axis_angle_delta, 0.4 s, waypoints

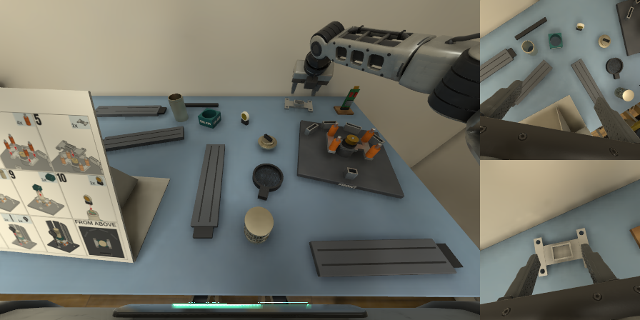R 701 -237 72, 51 -11 -85, -21 -98 1, 63. L 464 197 361, 18 -18 -97, -71 -70 0, 110. Base. Head 0 50. Camera 117 0 363, 64 0 -77, 0 -100 0

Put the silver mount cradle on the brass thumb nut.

right position: 1.4 -0.4 -4.8; rotation: 0.46 -0.89 -0.03 1.0
left position: 0.0 0.0 0.0
base: 0.0 0.0 0.0
